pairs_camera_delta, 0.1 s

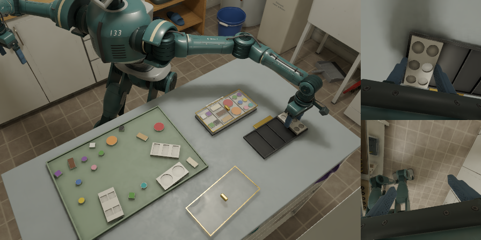R -710 -270 1199, 0 61 79, -88 -37 28, 110. L 464 4 1169, 1 61 79, -83 45 -34, 55. Base. Camera 958, 0 -61 -79

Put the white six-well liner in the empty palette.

R: position x=+0 y=+0 z=+0 | L: grip=+14 | base forward=+0 left=+0 turn_left=+0.0
